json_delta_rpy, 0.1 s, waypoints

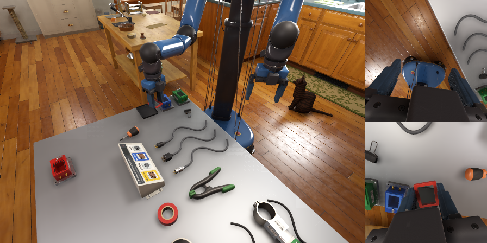R 599 -363 909, 0 1 -100, 88 -48 0, 41. L 618 65 1002, 0 0 -100, 0 -100 0, 94. Base. Camera 1241 -134 1406, -73 -12 -67, -17 99 0

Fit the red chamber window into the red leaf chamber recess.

{"right": {"position": {"x": 0.7, "y": -0.2, "z": -0.2}, "rotation": {"roll": 0.1, "pitch": 0.2, "yaw": 0.1}, "grip": 0.37}, "left": {"position": {"x": 1.4, "y": -0.1, "z": -1.0}}, "base": {"forward": -33.9, "left": -60.7, "turn_left": 5.3}}
